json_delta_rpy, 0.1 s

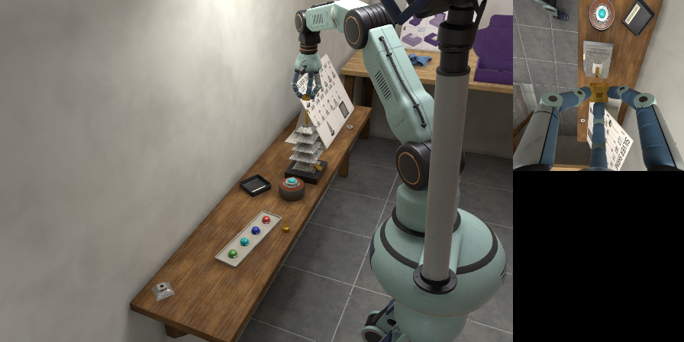R 445 -405 322, 0 2 -100, 92 -40 -1, 21, tips 0 -20 147, 19 12 147, -11 7 143. Base. Camera -67 991 961, 39 -74 -54, -90 -44 -5

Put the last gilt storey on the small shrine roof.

{"arm": {"position": {"x": -0.6, "y": -1.3, "z": -1.5}, "rotation": {"roll": 0.2, "pitch": -0.2, "yaw": -0.4}, "grip": 0.04}}
